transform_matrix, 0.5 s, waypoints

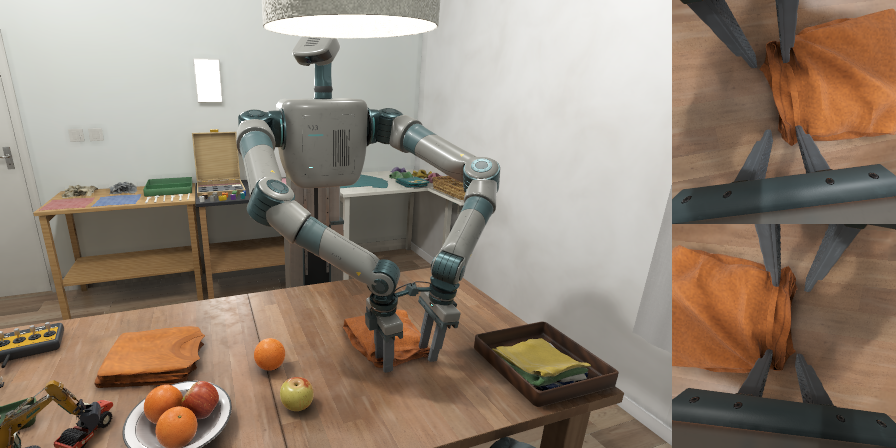R 642 3 21, -9 9 -99, 100 1 -9, 43. L 636 139 20, -9 -9 -99, -100 0 9, 43. Base. Camera 1491 -392 712, -91 28 -32, 29 96 0
right matrix: 0.000 0.996 -0.094 0.642 0.996 0.009 0.088 0.003 0.089 -0.094 -0.992 0.021; gripper: 0.043
left matrix: 0.009 -0.996 -0.089 0.636 -0.996 -0.002 -0.087 0.139 0.087 0.089 -0.992 0.020; gripper: 0.043
base: 0.000 0.000 0.000

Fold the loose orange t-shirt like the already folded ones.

right matrix: 0.000 0.996 -0.093 0.642 0.996 0.008 0.089 0.003 0.089 -0.092 -0.992 0.013
left matrix: 0.011 -0.995 -0.099 0.636 -0.996 -0.002 -0.086 0.139 0.085 0.100 -0.991 0.014
